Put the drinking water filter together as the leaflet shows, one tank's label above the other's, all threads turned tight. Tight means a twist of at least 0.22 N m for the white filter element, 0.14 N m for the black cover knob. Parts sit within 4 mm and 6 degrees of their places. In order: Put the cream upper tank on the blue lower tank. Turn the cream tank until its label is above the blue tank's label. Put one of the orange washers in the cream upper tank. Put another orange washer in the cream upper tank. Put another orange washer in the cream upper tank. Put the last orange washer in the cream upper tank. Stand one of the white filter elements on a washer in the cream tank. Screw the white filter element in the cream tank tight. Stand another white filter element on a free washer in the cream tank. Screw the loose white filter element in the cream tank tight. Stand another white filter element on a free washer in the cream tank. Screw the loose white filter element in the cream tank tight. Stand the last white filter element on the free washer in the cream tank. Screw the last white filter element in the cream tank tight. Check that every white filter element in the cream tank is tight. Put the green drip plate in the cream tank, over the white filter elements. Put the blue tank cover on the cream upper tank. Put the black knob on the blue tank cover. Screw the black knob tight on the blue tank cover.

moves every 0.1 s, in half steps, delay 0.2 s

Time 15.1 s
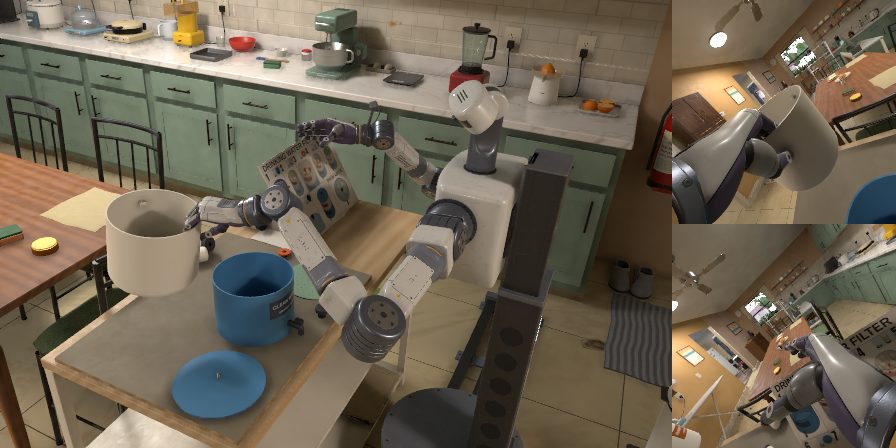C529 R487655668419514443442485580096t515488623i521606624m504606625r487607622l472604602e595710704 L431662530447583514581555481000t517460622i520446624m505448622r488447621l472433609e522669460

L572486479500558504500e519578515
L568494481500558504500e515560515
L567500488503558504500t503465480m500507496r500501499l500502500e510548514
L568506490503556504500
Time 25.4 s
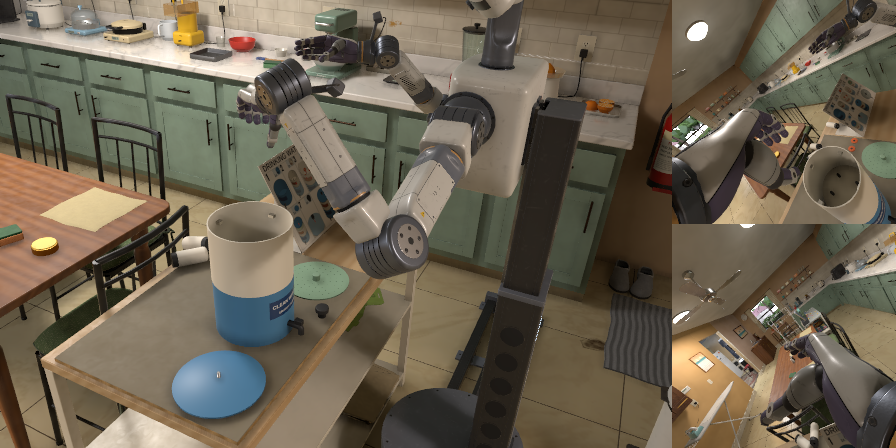C529 R485592666420513441440486578096t515488623i521606624m504606625r487607622l472604602e591647703 L470598523485591538532541415050t515486625i521421625m504421625r487420621l473418610e528627460

B501511568
B501512571
B502512573
B503512572
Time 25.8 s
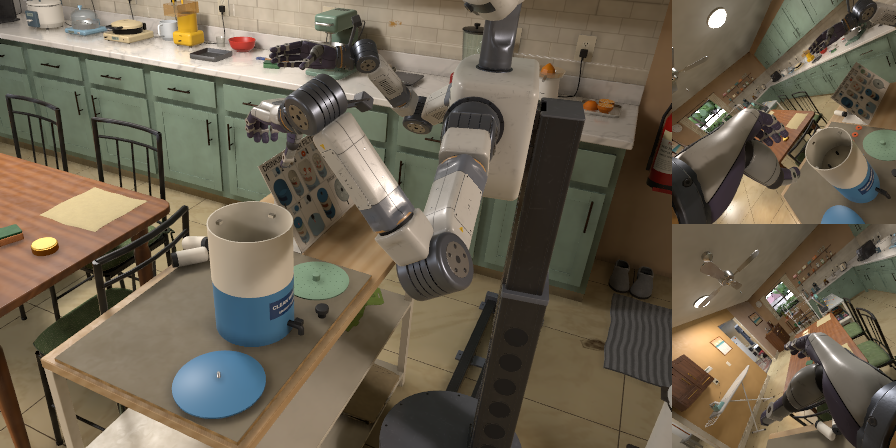C529 R469592640431514429427486567096t515488623i521606624m504606625r487607622l472604602e569647695 L478598497479591535546541421050t515486625i521421625m504421625r487420621l473418610e547627446

B504511567
B504509559
B503507547
B502505535
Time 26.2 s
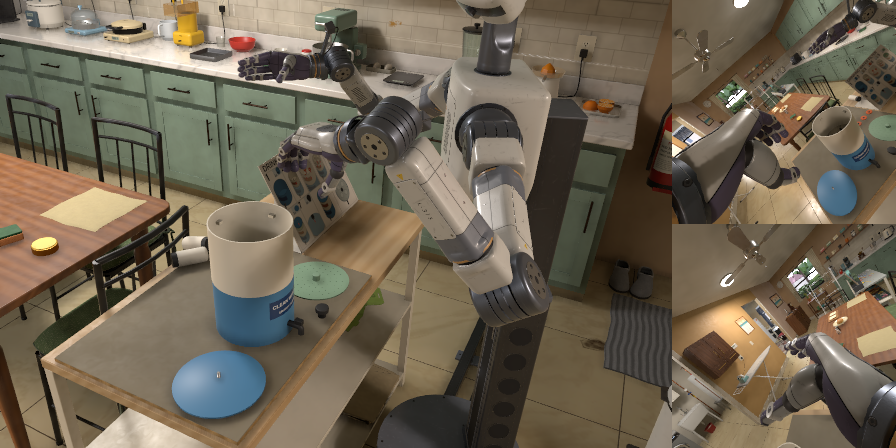C529 R455592602450514415414485548096t515488623i521606624m504606625r487607622l472604602e536647677 L497598464471591530563541434050t515486625i521421625m504421625r487420621l473418610e578627430

B501503520
hold
hold
hold
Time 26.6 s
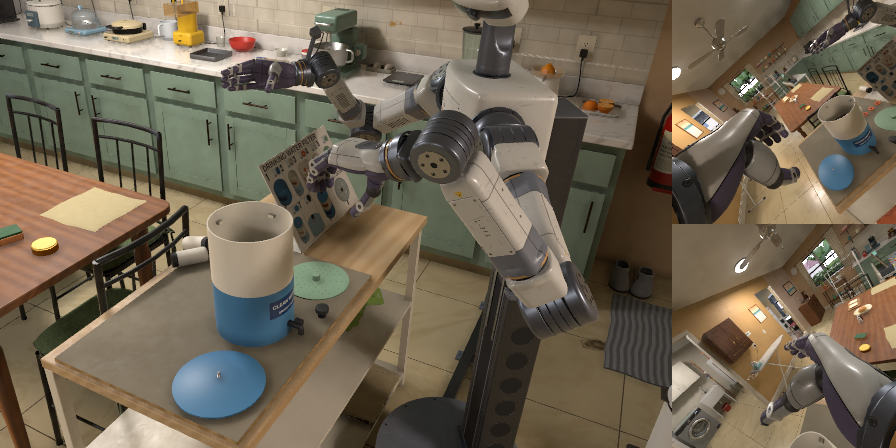C529 R452592587458514411410485541096t515488623i521606624m504606625r487607622l472604602e528647671 L506598453469591527569541440050t515486625i521421625m504421625r487420621l473418610e587627427

L499500502
hold
hold
hold
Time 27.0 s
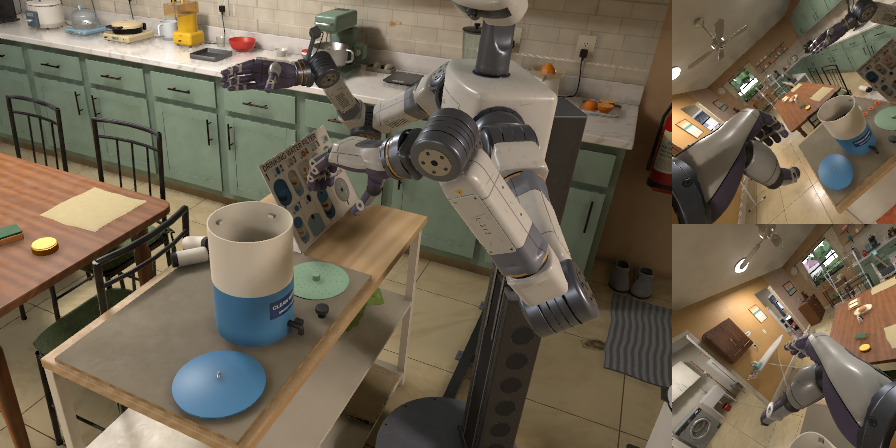C529 R451592588457514411410486541096t515488623i521606624m504606625r487607622l472604602e528647671 L506598454469591527569541440050t515486625i521421625m504421625r487420621l473418610e587627428

hold
hold
R501518489505492503500t500509501i500491501m500491500r500491500l500493504
R502538474512484504500t500512501i500488501m500488500r500488500l500491505
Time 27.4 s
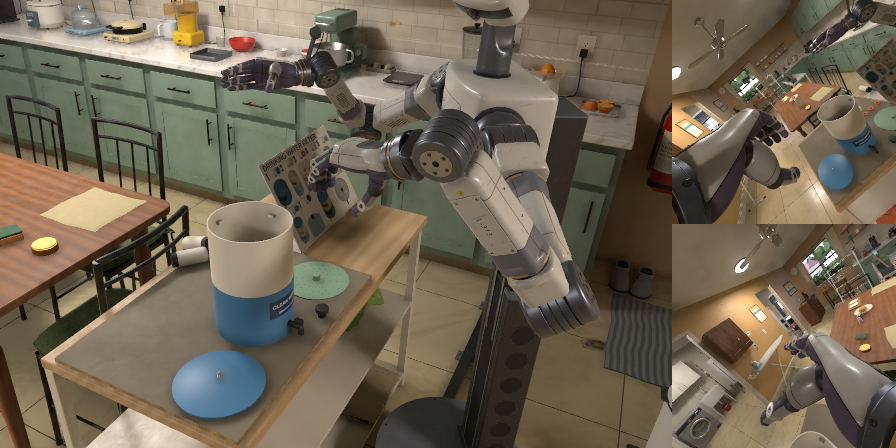C529 R452592587457514411410485541096t515488623i521606624m504606625r487607622l472604602e528647671 L506598454469591527569541440050t515486625i521421625m504421625r487420621l473418610e587627427

R498556465522470509500t500513501i500487501m500488500r500488500l501491504
R493562465528458515500t500512500i500489500m500488500r500488500l501490504
R488558476529456517500t500502500i500499500m500499500r500494500l500495502
R487550482527458517500t500512500i500495500m500497500r500494500l500495502
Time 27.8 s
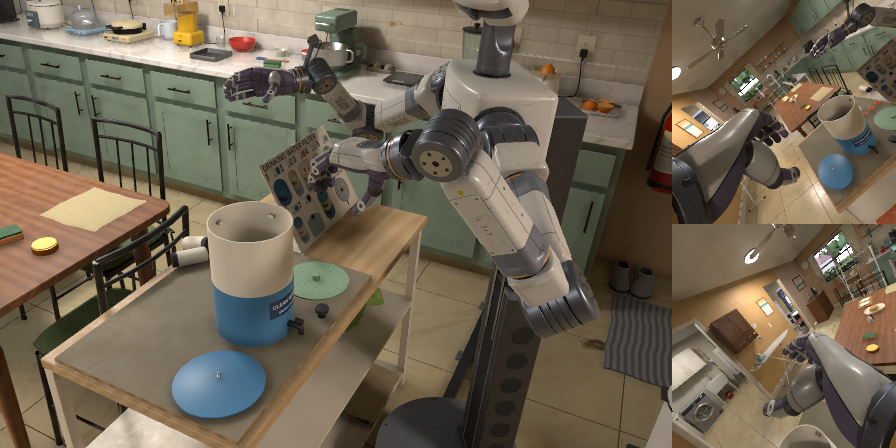C529 R452599582467520408406480529080t515500624i521594626m504595625r488595622l472596607e530646673 L506598454469591527569541440050t515486625i521421625m504421625r487420621l473418610e587627428

R487544486525462517500t500505500m500495500r500496500l500496501
R488538489520466517500t500504500i500496500m500495500l500497500
R488536489519468516500i500498500m500495500e481496485
R488536489518468518500t501515499i500493500e479528467
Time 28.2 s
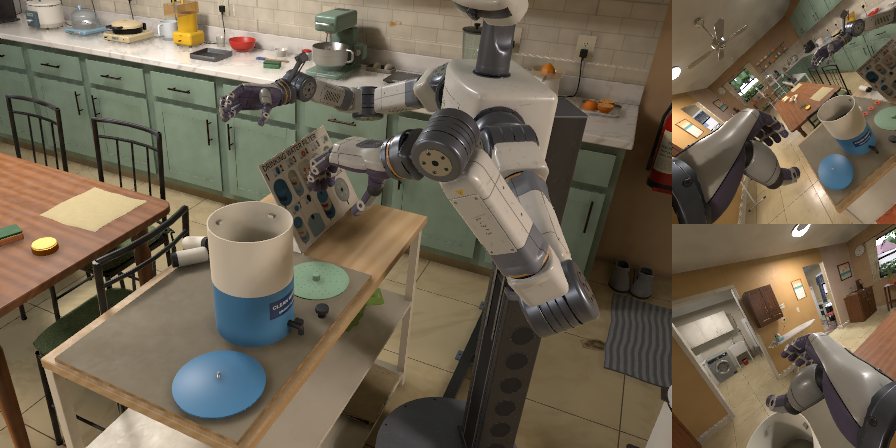C529 R450612578494537407407465492061t515510625i521586626m504587625r488586622l473587610e528630682 L506598454469591527569541440050t515486625i521421625m504421625r487420621l473418610e587627428

R489544487520462522500t500499500i500499500
R487552486525452531500t500497500
R488560485525444538500
R489562487522442541500
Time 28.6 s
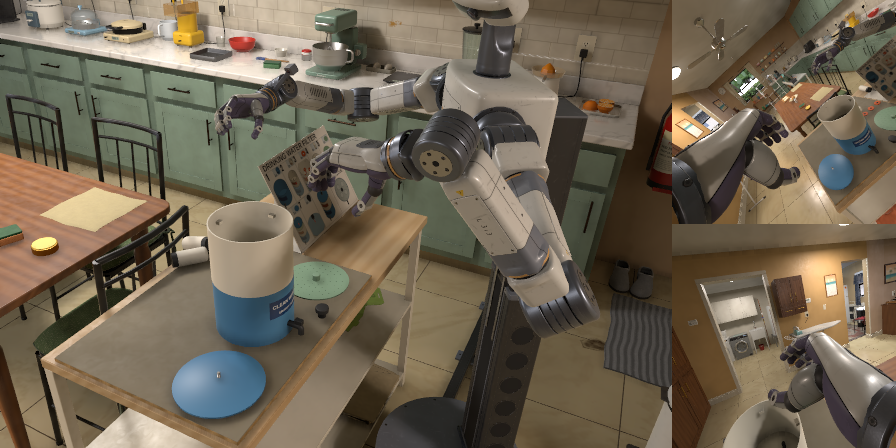C529 R449619576508548413415457469051t516517624i521582626m504584625r488585622l472587609e524635676 L506598454469591527569541440050t515486625i521421625m504421625r487420621l473418610e587627427

R489562492518442543500
R488562496516442547500
R491562500512444547500
R493566505509444548500
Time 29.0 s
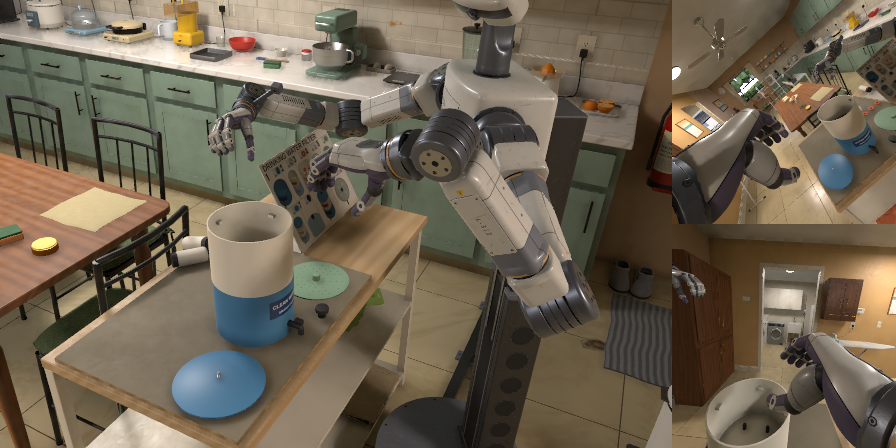C529 R447634574526567430455444430059t515510625i521584626m504584625r488585622l472587609e512639657 L506598454469591527569541440050t515486625i521421625m504421625r487420621l473418610e587627427

R493566510505444547500
R493562517501448546500
R495554518498456538500
R498542517498466530500
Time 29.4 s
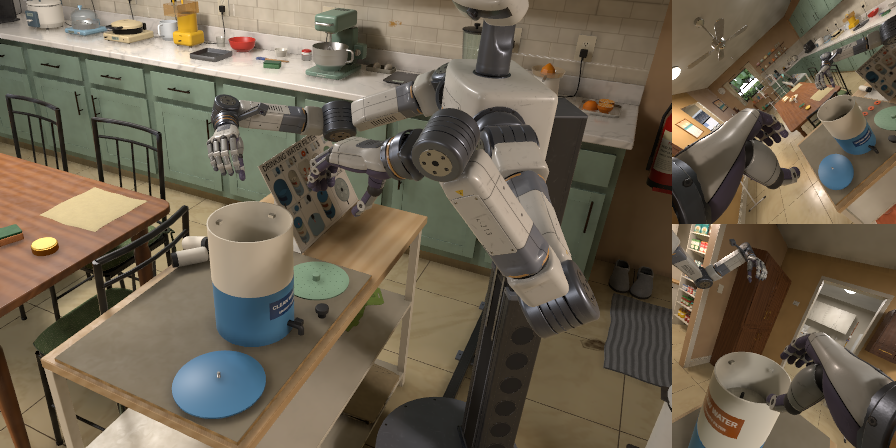C529 R445646575526577442498441420059t515510625i521584626m504584625r488585622l472587609e506635646 L506598454469591527569541440050t515486625i521421625m504421625r487420621l473418610e587627427

R498526512497478519500
R499512506500490509500
hold
R500500500
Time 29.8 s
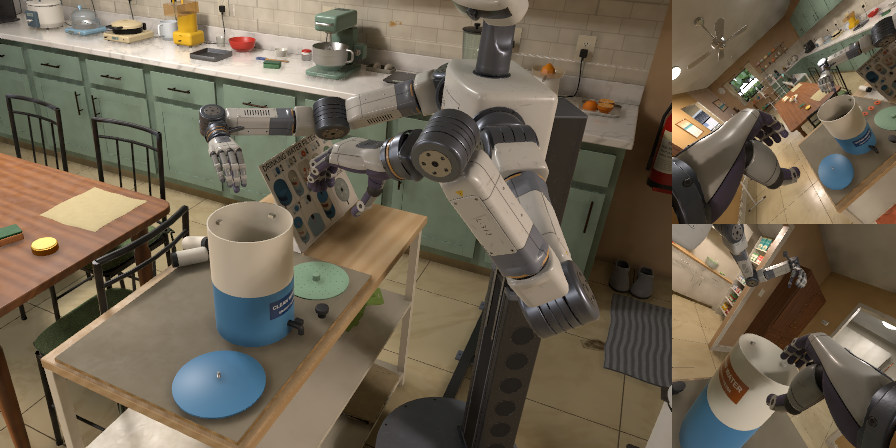C529 R444655579523582447532442425059t515510625i521584626m504584625r488585622l472587609e501630636 L506598454469591527569541440050t515486625i521421625m504421625r487420621l473418610e587627427

hold
R500504500
R504520493
R507540486
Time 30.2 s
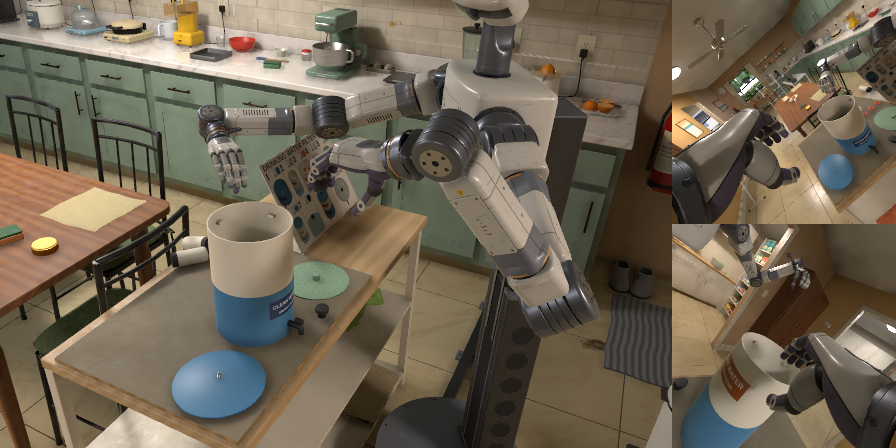C529 R444655579522582448532443425059t515510625i521584626m504584625r488585622l472587609e501630636 L506598454469591527569541440050t515486625i521421625m504421625r487420621l473418610e587627427

R510556480
R510560480498498499500
R509556482
R506544485500500500500t500506500i500495500m500494500r500494500l500493500
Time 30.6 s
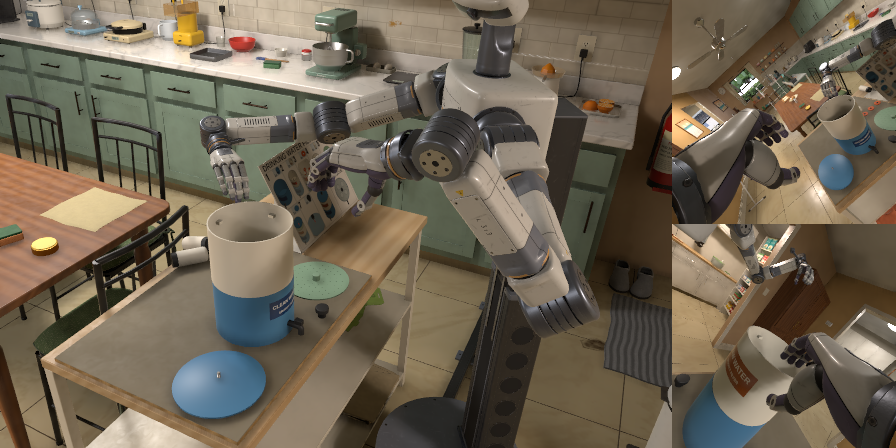C529 R446664576523582447532443425059t515510625i521584626m504584625r488585622l472587609e502633634 L506598454469591527569541440050t515486625i521421625m504421625r487420621l473418610e587627427

R504536488t500512500i500489500m500488500r500488500l500487500
R505530491i500489500m500488500r500488500l500488500
R503520495t500502500i500496500m500499500r500494500l500499500
Rt500510498i500494499m500497499r500495500l500498500
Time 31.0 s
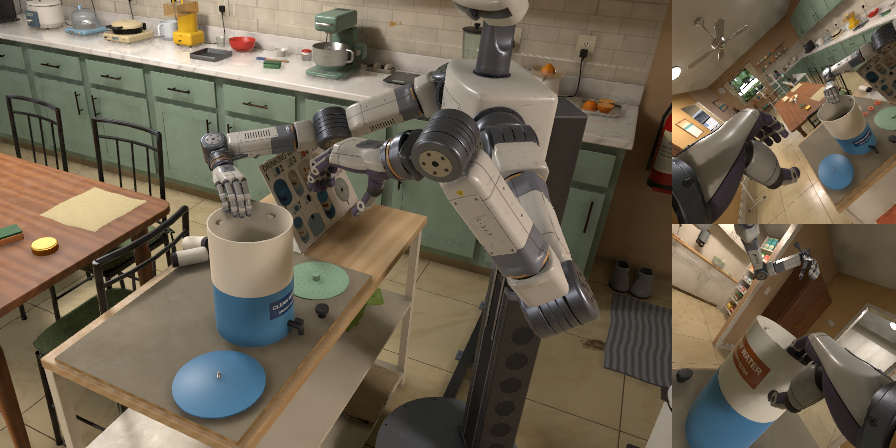C529 R447672573523582447532442425044t515517625i521577626m504576626r488577622l472578609e502635630 L506598454469591527569541440050t515486625i521421625m504421625r487420621l473418610e587627427

Rt502525493i500486497m500493498
Rt503530491i499484496m500490498r500495500
Rt503531487i499482494m500488497r500494500l500496501
Rt503527487i499486495m500490497
